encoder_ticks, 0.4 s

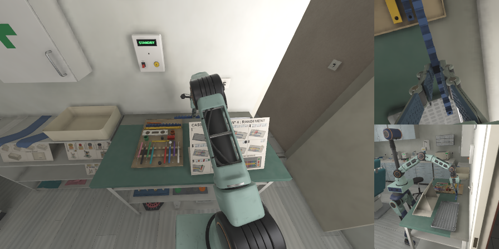R joints -13 55 -16 63 16 53 -94, 722 53 94, 19 1 -98, 98 1 19, 14. Torso joints 422. Base. Camera 3 132 683, 72 -3 -69, -4 -100 0
1904,2679,1868,2759,2226,2650,978,14,422,0,0,2048

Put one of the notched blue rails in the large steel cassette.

2031,2702,1887,2700,2209,2749,882,8,422,0,0,2048
